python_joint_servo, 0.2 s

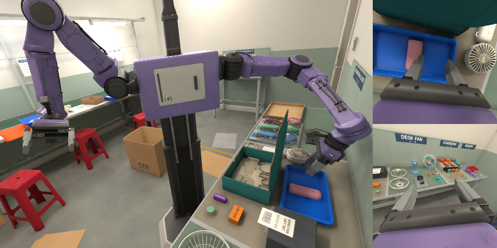R joints 161 21 -76 142 -128 111 135, 309 -439 341, 94 27 -21, 33 -88 34, 94. L joints 69 79 84 90 -46 -92 79, 385 428 80, -28 -29 -91, -72 69 0, 56. Torso joints 839. Base. Camera 840 -127 574, -90 16 -41, 23 97 -11
right.servo_j([2.815, 0.373, -1.323, 2.484, -2.239, 1.941, 2.364])
right.gripper.move(0.094)
left.servo_j([1.206, 1.382, 1.464, 1.579, -0.803, -1.614, 1.385])
left.gripper.move(0.056)
torso.move(0.839)
base.move(0.000, 0.000, 0.000)

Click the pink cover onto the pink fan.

right.servo_j([2.816, 0.372, -1.324, 2.484, -2.240, 1.942, 2.364])
left.servo_j([1.194, 1.247, 1.505, 1.515, -0.809, -1.620, 1.465])
